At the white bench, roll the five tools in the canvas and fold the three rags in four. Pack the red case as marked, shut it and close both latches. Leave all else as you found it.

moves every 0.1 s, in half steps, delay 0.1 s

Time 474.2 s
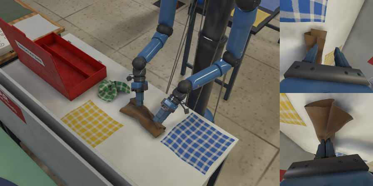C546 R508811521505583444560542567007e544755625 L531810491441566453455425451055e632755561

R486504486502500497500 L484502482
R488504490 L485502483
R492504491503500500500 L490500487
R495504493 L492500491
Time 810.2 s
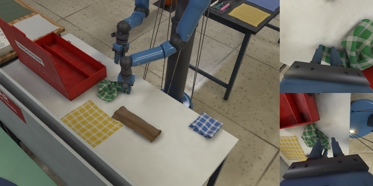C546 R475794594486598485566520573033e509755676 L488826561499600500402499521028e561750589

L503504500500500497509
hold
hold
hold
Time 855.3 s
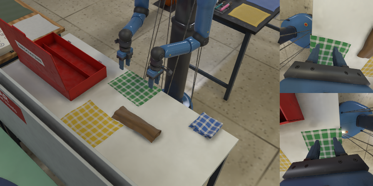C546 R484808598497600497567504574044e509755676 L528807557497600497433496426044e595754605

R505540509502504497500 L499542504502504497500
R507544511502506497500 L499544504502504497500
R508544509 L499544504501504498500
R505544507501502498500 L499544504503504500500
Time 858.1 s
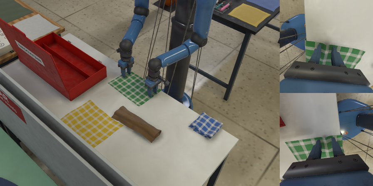C546 R486826601500600500571500571035e509755676 L528827559500600500430500429039e593755603

L500506500502502501490
L502506501502500501490
L502504501500500500500
hold
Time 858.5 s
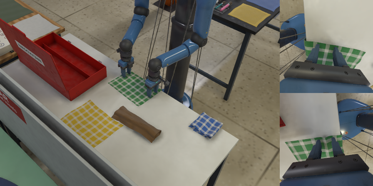C546 R486826601500600500571500571035e509755676 L528827559499600500430500429041e593755603

L500506500
hold
hold
R500504500500500500495 L500506500501500498494
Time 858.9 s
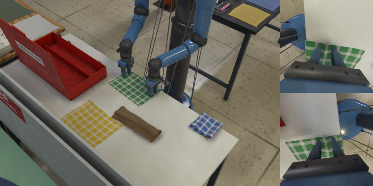C546 R486826601500600500571500571035e509755676 L528827559500600500429500429036e593755603

hold
hold
hold
L502504501
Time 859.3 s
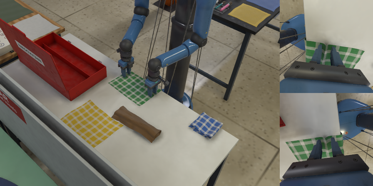C546 R486826601500600500571500571030e509755676 L527827559500600500429500429030e593755603

hold
R500506500500500500494 L502506501500500500495
R500504500
hold
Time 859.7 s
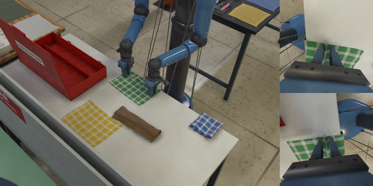C546 R486826601500600500571500571024e509755676 L528827559500600500429500429025e593755603

hold
R499504502501500498495 L502506501502500501494
hold
R500504500500500500500
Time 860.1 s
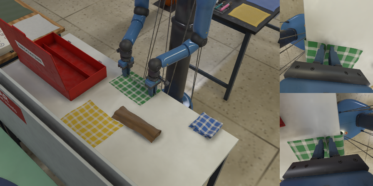C546 R486826601500600500571500571019e509755676 L528827559499600500429500429019e593755603

hold
R500504500500500500494 L501506498501500498495
hold
L502504501
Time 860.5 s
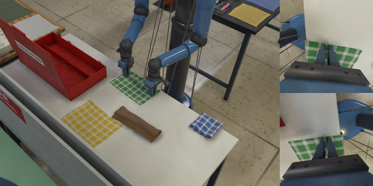C546 R486826601500600500571500571014e509755676 L528827559500600501429500429015e593755603

L502506501
R500504500500500500496 L500506500500500500495
hold
hold
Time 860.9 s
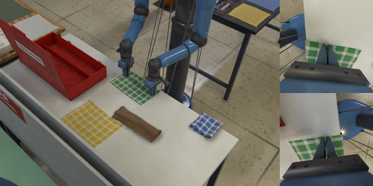C546 R486826601500600500571500571010e509755676 L528827559500600500429500429010e593755603

hold
R500506500500500500496 L502506501500500500497
R500504500
R500504500501500498503 L500506500500500500503
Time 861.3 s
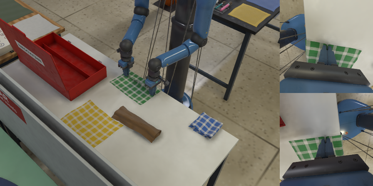C546 R486826601499600500570500571004e509755676 L528827559500600500429500429005e593755603

hold
R500504500500500500495 L500506500503500500495
hold
L502506501500498500500
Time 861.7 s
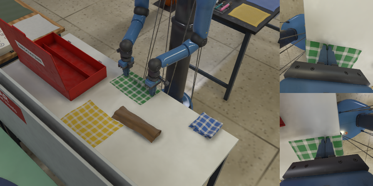C546 R486826601499600500570500571004e509755676 L528827559500600501429500429005e593755603

R499506502
L501504498
hold
L500506500
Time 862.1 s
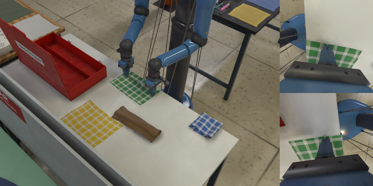C546 R486826601500600500570500571002e509755676 L528827559500600500430500429002e593755603

hold
hold
hold
hold
R498492499500502500500 L497492498499502502500
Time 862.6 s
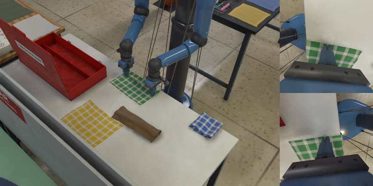C546 R486826601500600500570500571002e509755676 L528827559500600500430500429002e593755603

R497476498499502502500 L494478495498504503500
R495462496495502503500 L491462493498504503500
R494452495493504505500 L490452490496504505500
R494448495496506505500 L490448490495504503500
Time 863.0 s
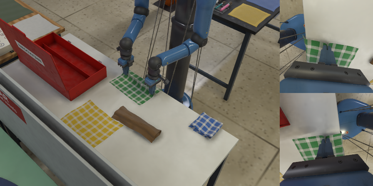C546 R486822600498600498571502570002e509755677 L526822558498600499428498430002e593755603

R495448493496506505500 L489448491495504503500
R492454494495506506500 L480454487495508506500
R489460494495508506500 L474460482495510506500
R485464493495512506500 L468462479495512506500
